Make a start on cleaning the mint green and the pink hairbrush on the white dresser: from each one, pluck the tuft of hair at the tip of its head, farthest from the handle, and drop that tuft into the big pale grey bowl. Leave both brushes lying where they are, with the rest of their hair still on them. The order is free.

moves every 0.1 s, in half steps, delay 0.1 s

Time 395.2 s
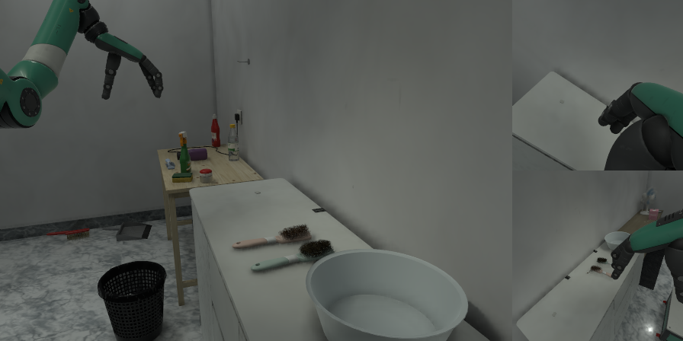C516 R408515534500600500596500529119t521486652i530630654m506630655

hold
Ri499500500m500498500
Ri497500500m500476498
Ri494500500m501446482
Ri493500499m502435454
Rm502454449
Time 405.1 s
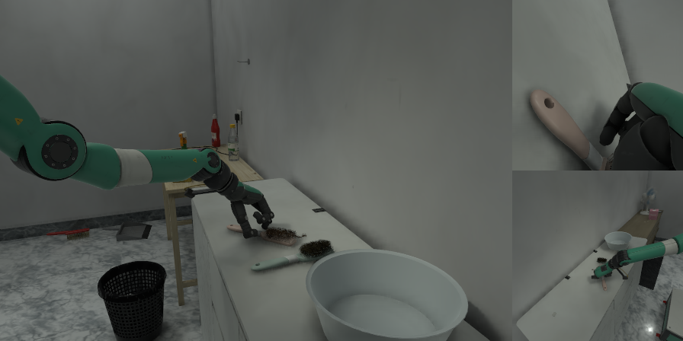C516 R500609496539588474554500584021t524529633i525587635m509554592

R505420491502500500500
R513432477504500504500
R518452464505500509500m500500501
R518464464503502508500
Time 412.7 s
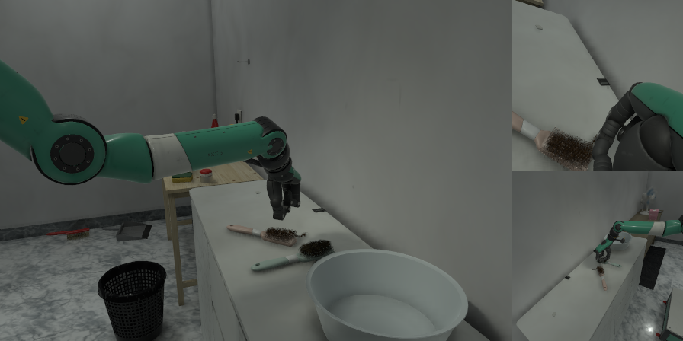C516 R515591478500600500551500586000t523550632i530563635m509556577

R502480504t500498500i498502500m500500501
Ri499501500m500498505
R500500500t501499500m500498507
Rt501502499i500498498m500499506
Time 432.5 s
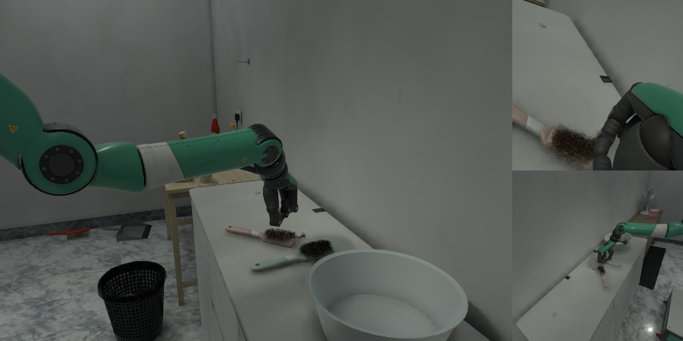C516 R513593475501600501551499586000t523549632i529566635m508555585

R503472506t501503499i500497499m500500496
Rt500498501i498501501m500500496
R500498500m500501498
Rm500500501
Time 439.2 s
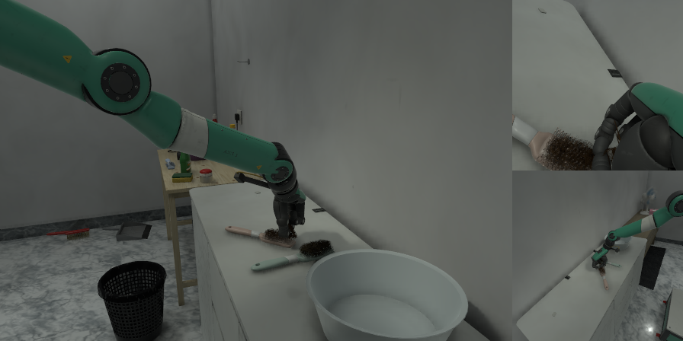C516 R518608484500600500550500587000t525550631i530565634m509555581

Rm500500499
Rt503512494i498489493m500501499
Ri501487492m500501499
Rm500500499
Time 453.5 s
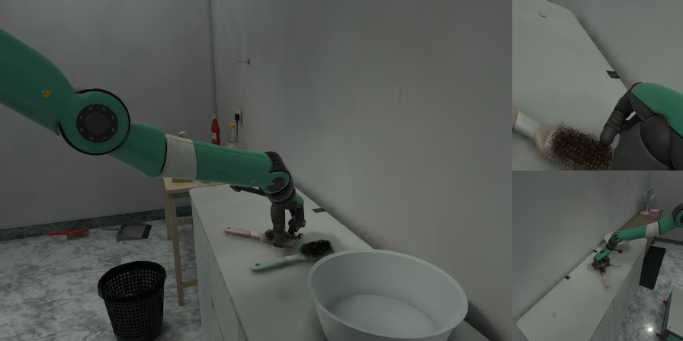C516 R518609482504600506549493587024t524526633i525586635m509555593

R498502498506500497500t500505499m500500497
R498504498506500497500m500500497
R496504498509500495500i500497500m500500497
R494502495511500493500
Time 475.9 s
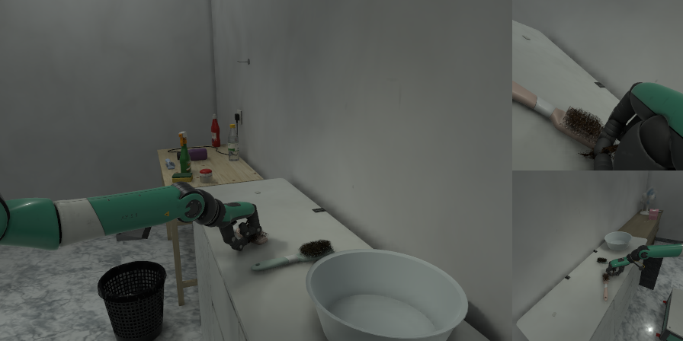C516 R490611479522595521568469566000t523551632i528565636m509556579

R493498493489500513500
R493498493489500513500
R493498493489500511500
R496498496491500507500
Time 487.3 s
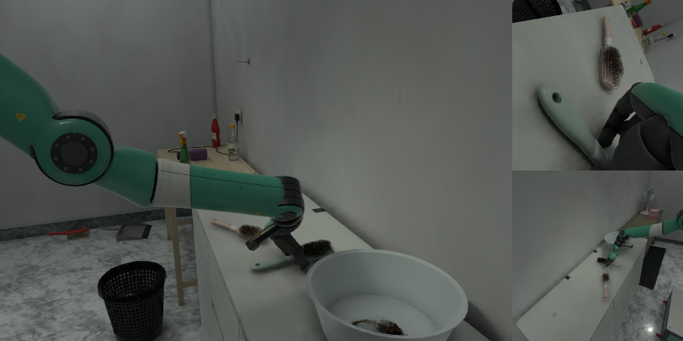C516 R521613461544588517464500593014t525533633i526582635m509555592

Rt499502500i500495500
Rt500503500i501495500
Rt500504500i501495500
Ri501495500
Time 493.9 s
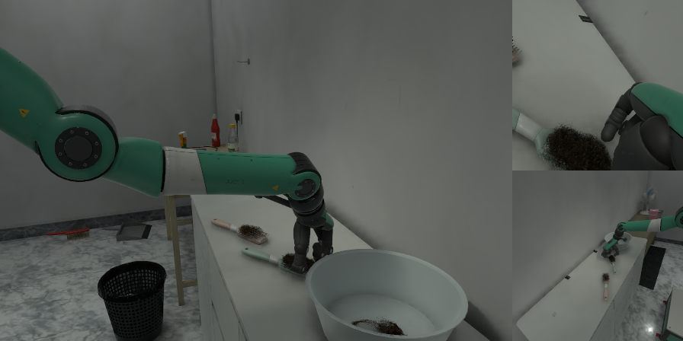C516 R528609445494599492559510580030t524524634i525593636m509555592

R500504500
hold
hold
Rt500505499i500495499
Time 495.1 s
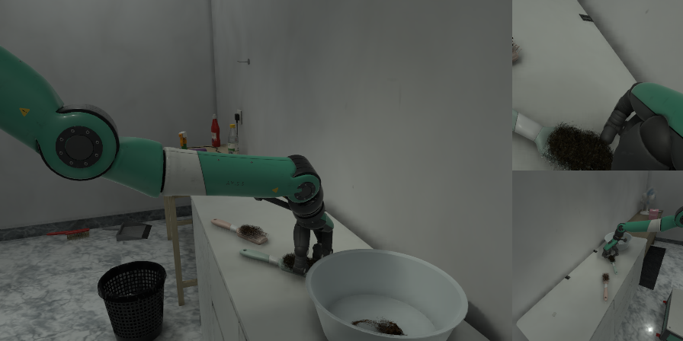C516 R528610445494599492559510580022t524529633i525587635m509555590

hold
Rt500503499
R500500500
hold
R498500500
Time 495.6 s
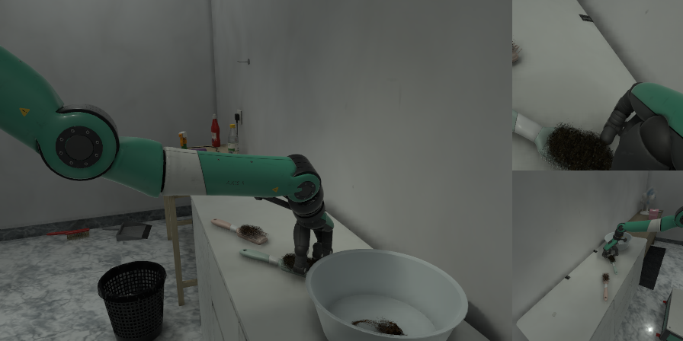C516 R528609445494599492559510580020t524530632i525586635m509555589

R498498500
R500498500t500503500i500496499m500500499
Ri501496499
R500498500t501504500i501496499m500500499
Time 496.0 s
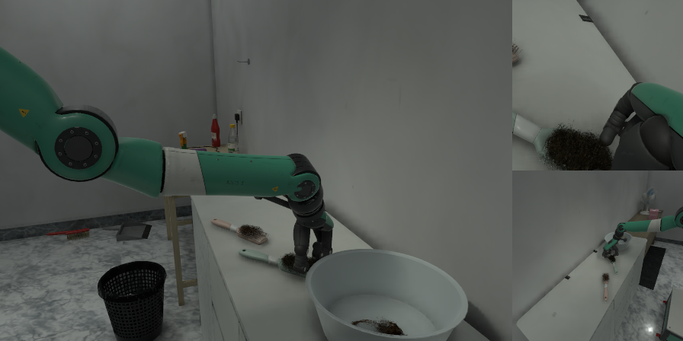C516 R528609445494599492559510580019t524531632i525585635m509555588

R500498500t501505499i501495498m500500499
R500498500t501506499i501494498m500500498
Rt500506499
Rt500506499i500494498
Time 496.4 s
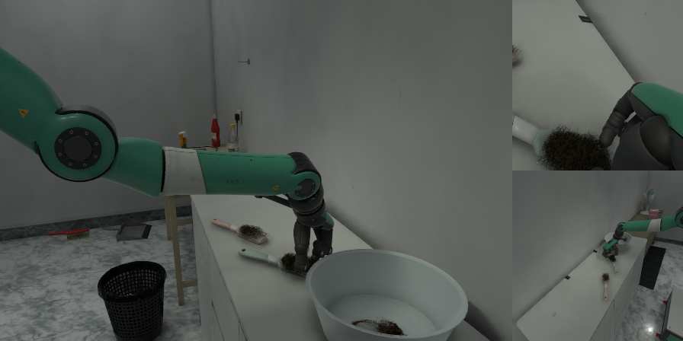C516 R528608445494599492559510580015t524533632i526582634m509555587

R500500500i501494498m500500499
Rt501507499i501493498m500500498
R500500500i501492498
Rt501507499i501492498
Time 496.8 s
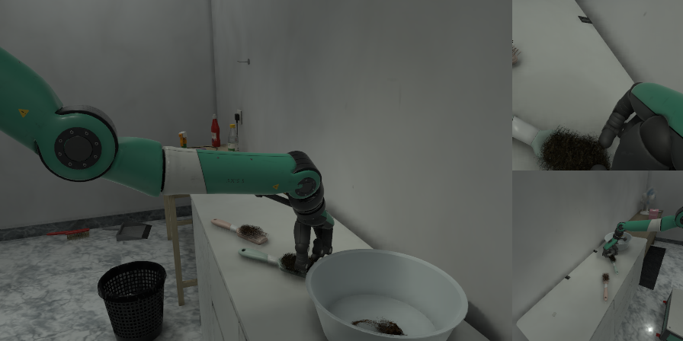C516 R528608445494599492559510580011t524536632i526580634m509555585

R498502500t501508498i502492497m500500499
Rt501508498i502491496
Rt501508498i502490496m500500499
Rt500507499m500500499
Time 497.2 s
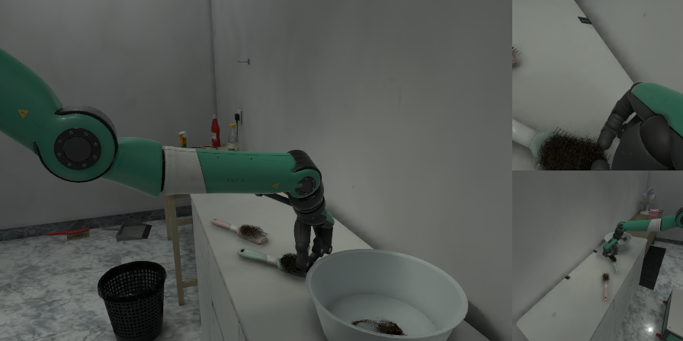C516 R528607445494599492559510580005t525541630i527578634m509555584

Rt500506499i501490496m500500498
Rt500506500i501490496
Rt501506500i501490496
Rt501506500i502490495m500501499
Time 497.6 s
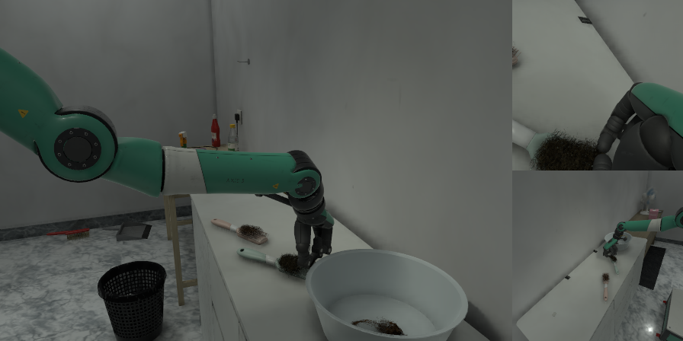C516 R528608445494599492559510580000t524548628i527572634m509555582

Rt501507499i501492497m500501499
Rt501508498i502491497m500501499
Rt501509497i502490496m500500499
Rt501510496i502488494m500500499
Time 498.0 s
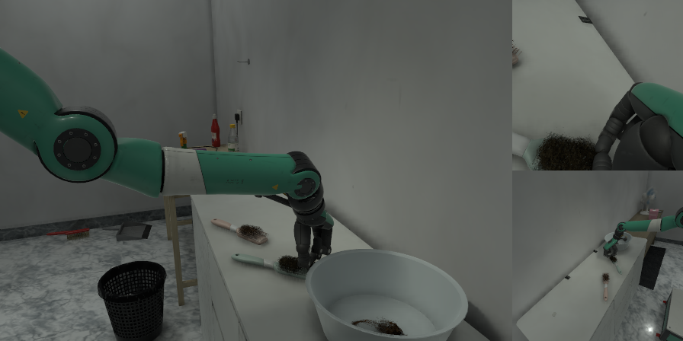C516 R528608445494599492559510580000t525549630i528568633m509556581

Rt502511496m500500499
Ri503488494m500500499
Rt502512495m500500499
Ri500487493
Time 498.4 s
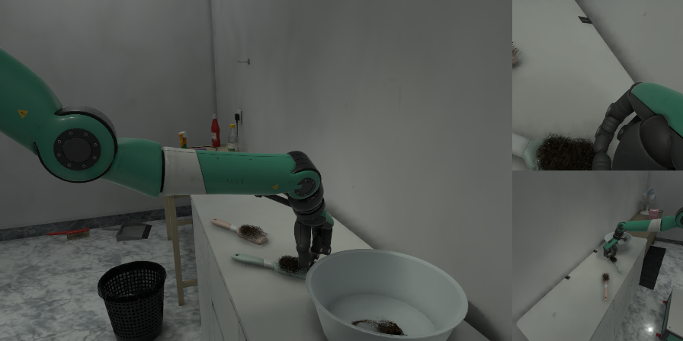C516 R528608445494599492559510580000t525550631i533566634m509556579

Rt502511495i495490495
R500500500
Rt504511495i496489494
hold
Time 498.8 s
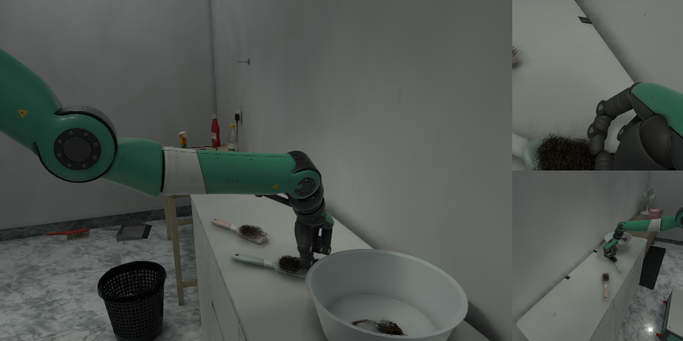C516 R528608445494599492559510580000t522552631i534565634m509556579

Ri499487492
Rt506512494i503486491
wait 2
R500496500
R500490500
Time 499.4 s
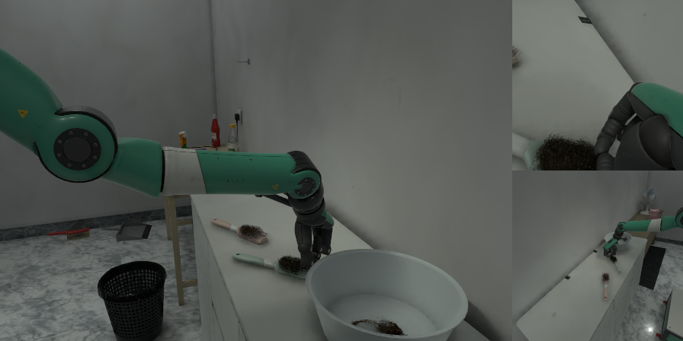C516 R528608445494599492559510580000t520552631i528566635m509556579

R500486500
R500486500
R500490500
hold
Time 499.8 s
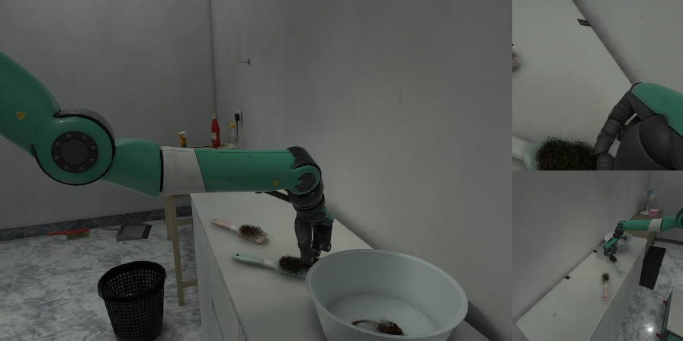C516 R528605445494599492559510580000t520552631i528566635m509556579

hold
hold
hold
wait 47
R500506500511500493500
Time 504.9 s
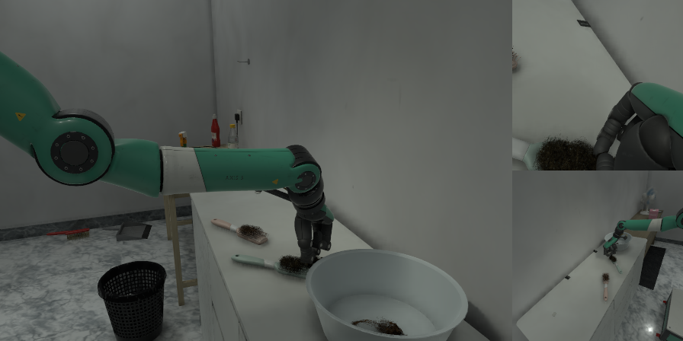C516 R528605445494599492559510580000t520552631i528566635m509556579

R498510498522500484500
R494514495526498485500
R497512494528494485500
R497508492530492485500
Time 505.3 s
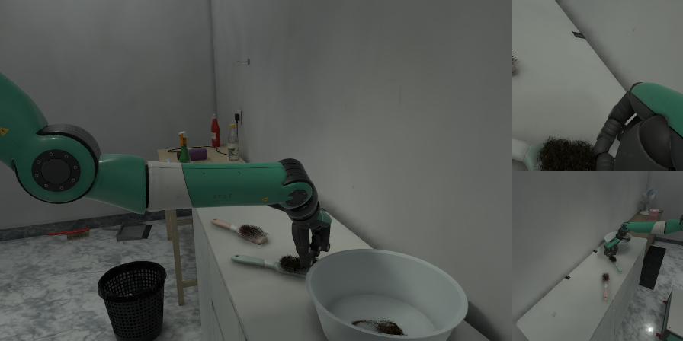C516 R528607445503600507558492581000t520551631i528566635m509556579

R495502489530492487500
R495502487528492487500
R494504485524492487500
R494506485515492492500t506513494
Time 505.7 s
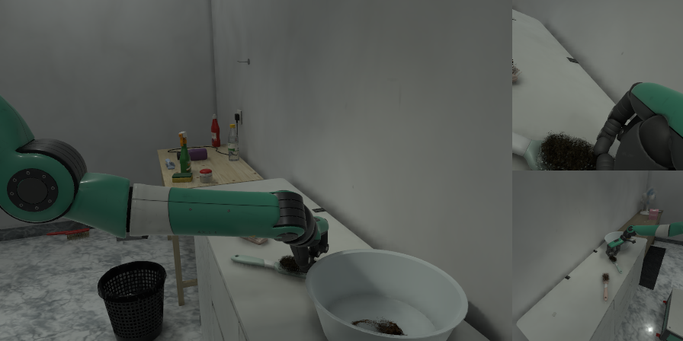C516 R527607444512596526552472580000t520551631i528566635m509556579

R492508485504492496500
R492510483
R490512481500498500500
R490514481
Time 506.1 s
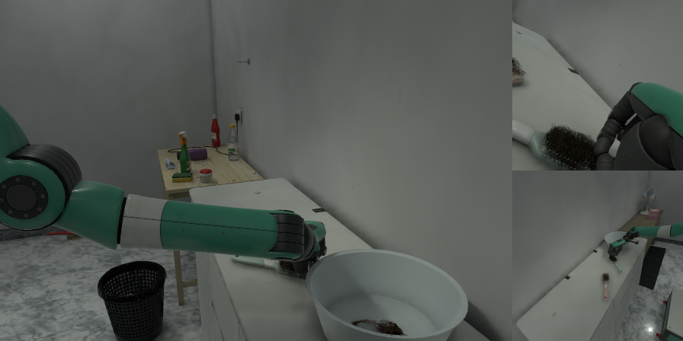C516 R526608441515593533547464581000t520552631i528566635m509556579

R490514483
R490514483
R490514483498500502500
R490514485494500503500
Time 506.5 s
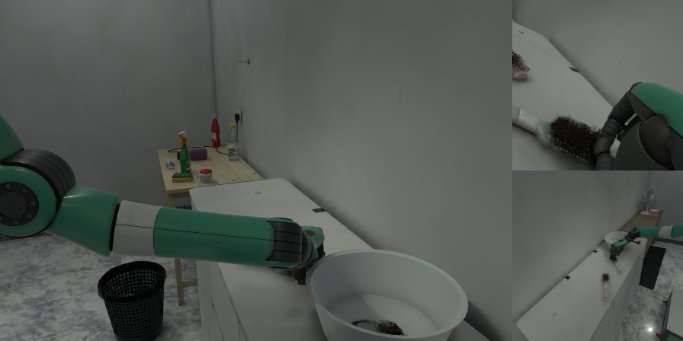C516 R525609437515593533546464581000t520551631i528565635m509556579

R489510487489500505500
R493502487485500506500
R495498487485500508500
R497496490483500508500
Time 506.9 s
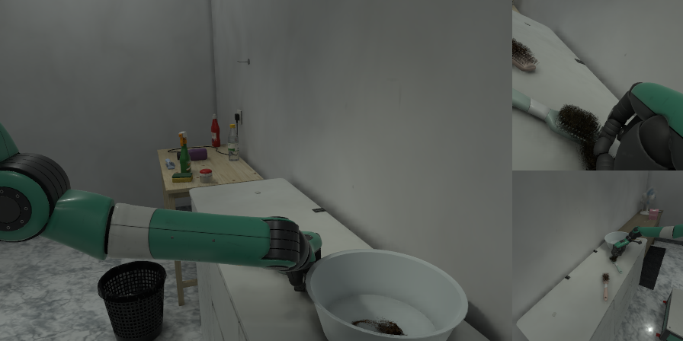C516 R523611434512596527548471583000t520551631i528565635m509556579

R497498492483500506500
R497498492487500505500
R497498494491500505500
R498498496494500503500
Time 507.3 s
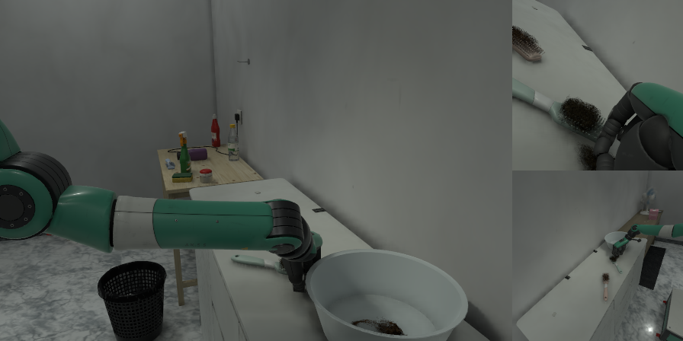C516 R522611431507598516549483586000t520552631i528566635m509556579

R498498500496500502500
R498490500494500501500
R500480502492500503500
R503468506492500503500
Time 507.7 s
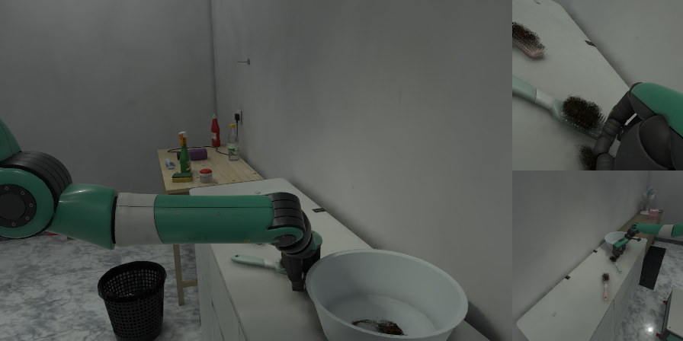C516 R521610430505599512549487586000t520552631i528566635m509556579

R507460511492500503500
R508452517491500505500
R509448523491500505500
R511446523491500505500
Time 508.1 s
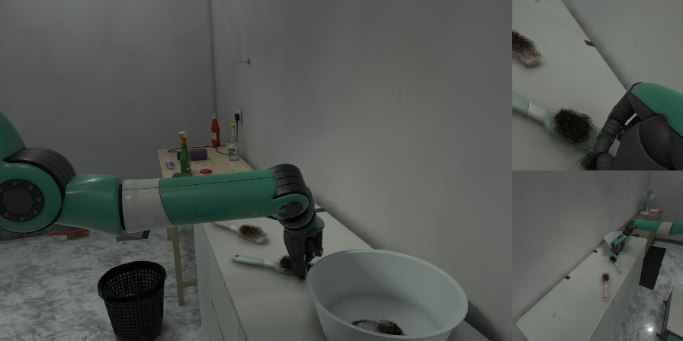C516 R522601433502600505549494587000t520552631i528566635m509556579

R510446521494500503500
R506452517496500502500
R503460510
R502478504
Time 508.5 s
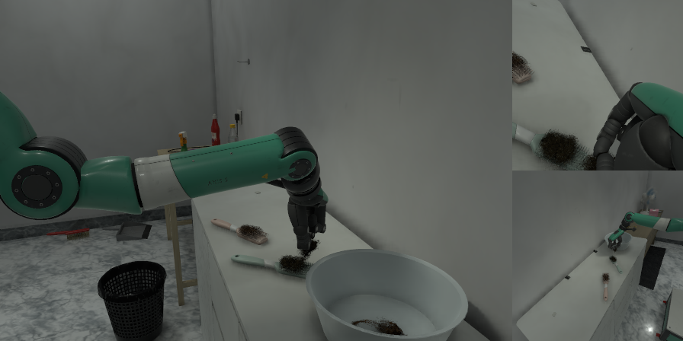C516 R524590437500600500550500587000t520552631i528566635m509556579

hold
hold
hold
R510482485500500498500
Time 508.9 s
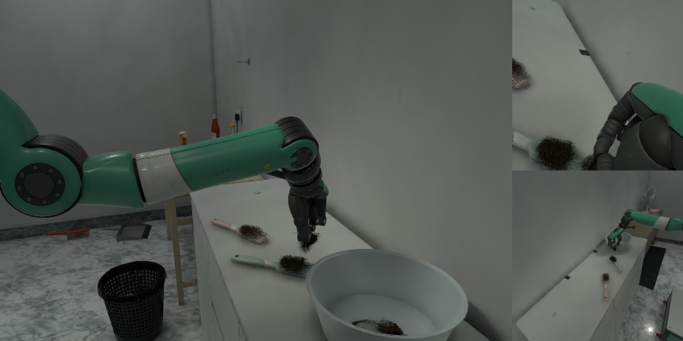C516 R524587437500600500550500587000t520552631i528566635m509556579

R519466470501500494500
R527454453503502488500
R535450439504502484500
R540456426504502480500
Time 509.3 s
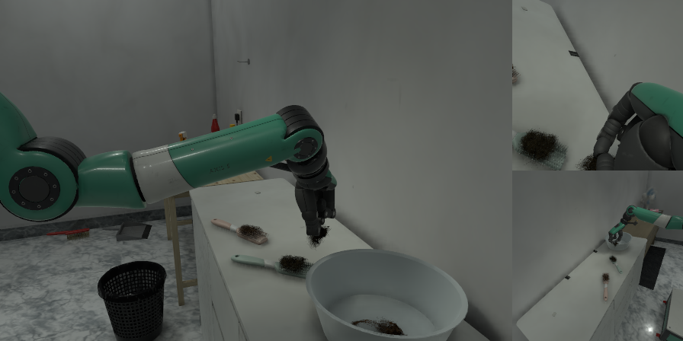C516 R529579430507600502550495586000t520552631i528566635m509556579

R545468419505504476500
R548484415505504470500
R548502413506504466500
R543532420506504466500
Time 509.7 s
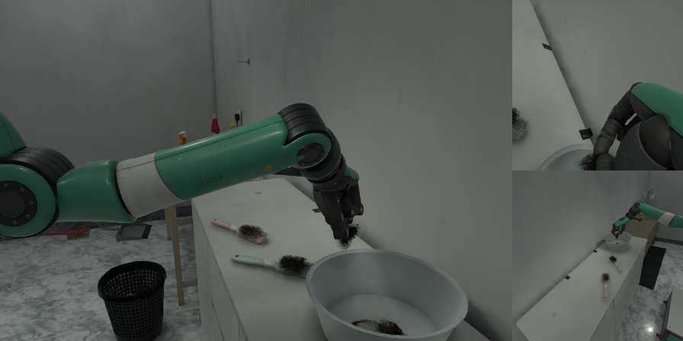C516 R540573412526596505550482585000t520552631i528566635m509556579

R536558434506504468500
R523572454504504478500
R513572475504502486500
R507558489501502490500
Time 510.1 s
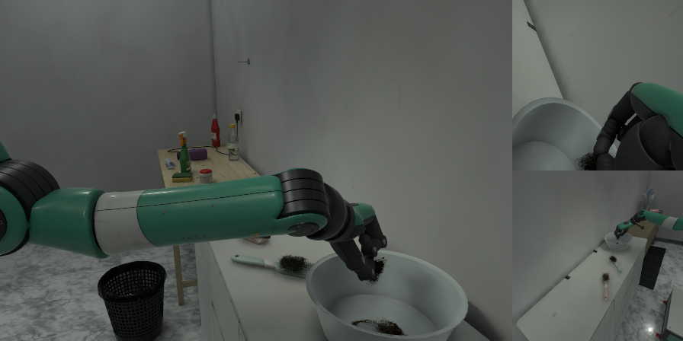C516 R548585399544589508547469582000t520552631i528566635m509556579

R503544494
R500524498
R500508500500500498500
R498500500
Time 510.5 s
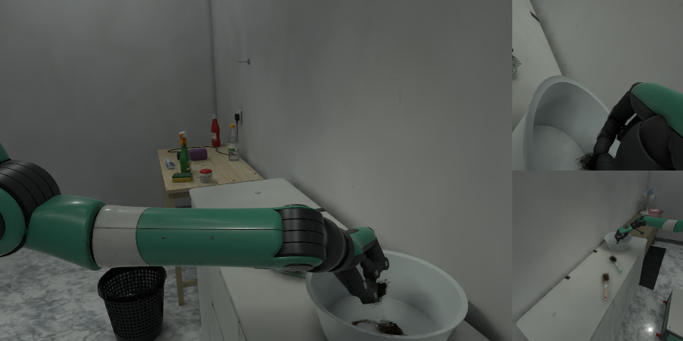C516 R549593398547588508547467582000t520552631i528566635m509556579

hold
Rt506512494
Rt505504497i501495495m500499503
Rt504487502i498512500m500500507
Rt504476503i497519500m500499512
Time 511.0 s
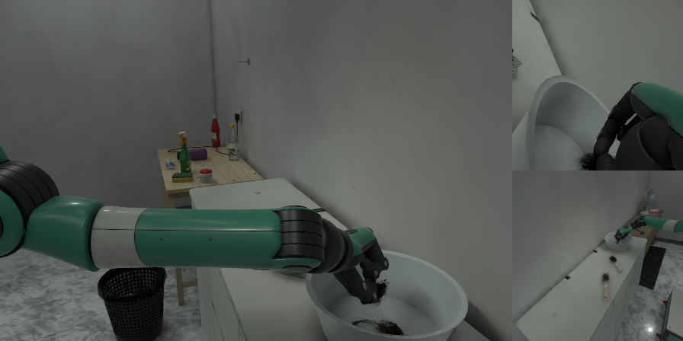C516 R549593398548587509546467582000t521551631i529566634m509555581

Rt502475503i496524501m500499510
Rt501487500i498515500m499500507
Rt500495499i499507500
Rt500499500i500501500m500500501
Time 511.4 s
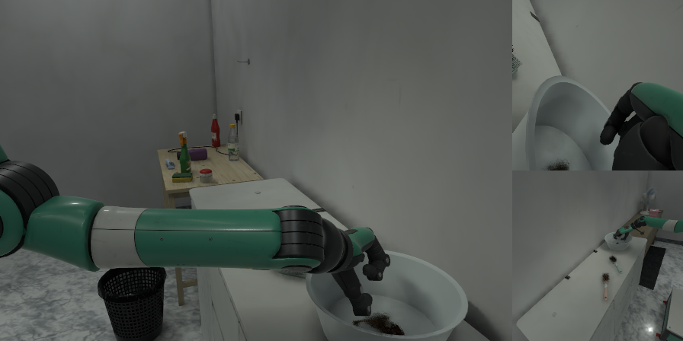C516 R549593398548587509546467582025t524527634i525590635m509554592

hold
hold
R497472506496500500500
R490442517492498499500
R473426539486496500500
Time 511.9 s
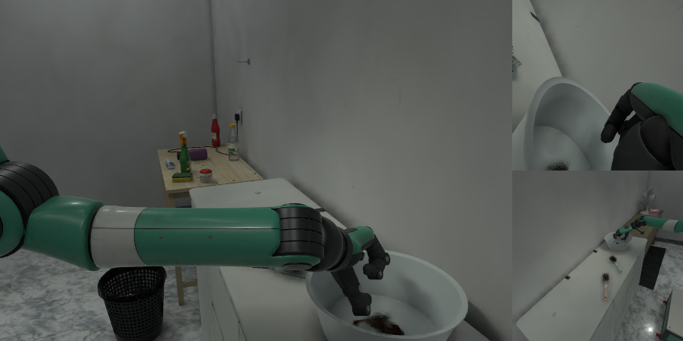C516 R548589399548587507546468583026t524526634i525591635m509554593

R455430559482496500500
R438448584480496500500
R427476598480496500500
R422494606480496500500
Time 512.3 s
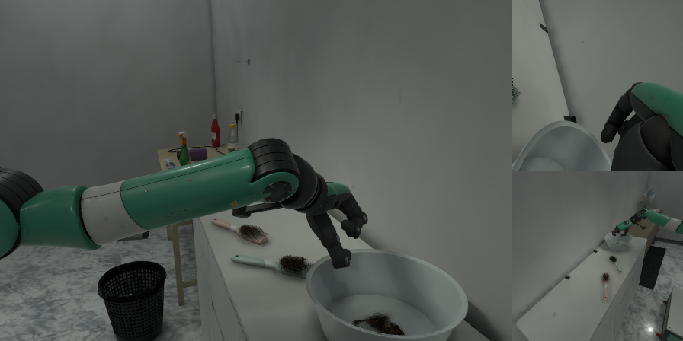C516 R539577410548588498544478587026t524526634i525591635m509554593

R420506606480496500500
R422520604480496500500
R426534600482496500500
R438544586488496501500
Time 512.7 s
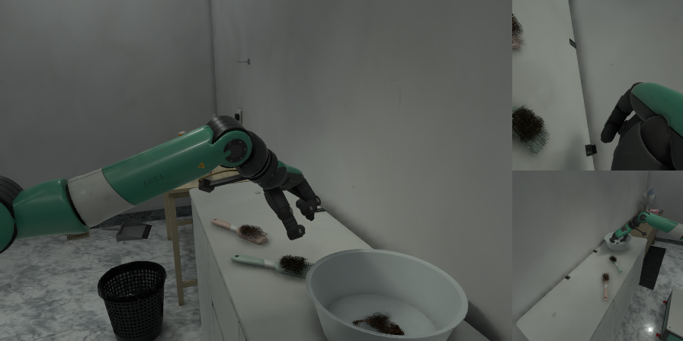C516 R522578433549586485542492591026t524526634i525591635m509554593

R450546569492498501500
R460542550496498502500
R472532535498498502500
R486518517
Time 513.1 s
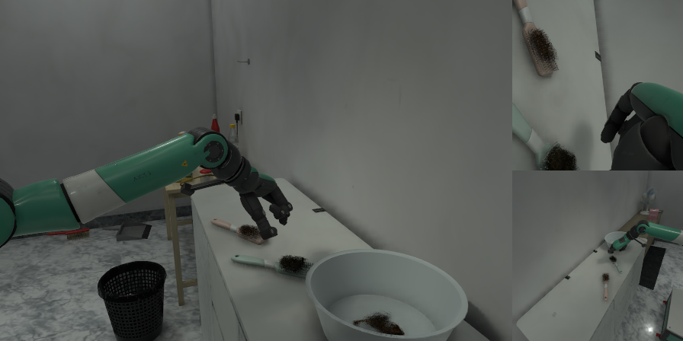C516 R510587448549585479540499592026t524526634i525591635m509554593

hold
R500500500
hold
R500502500t500503500i500497500
R500514502500500502500t500502500i500499500
